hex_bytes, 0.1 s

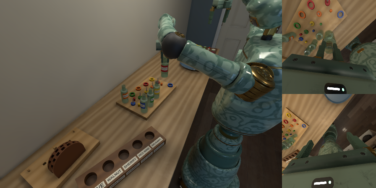R 496 192 1016, 0 100 0, 93 0 36, 110. L 140 364 806, 5 100 2, 99 -5 -9, 24. Base. Camera 653, -1 61 79, 100 2 0

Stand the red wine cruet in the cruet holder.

8008008008008008000006FE7A57A87E280A723FF3800800800
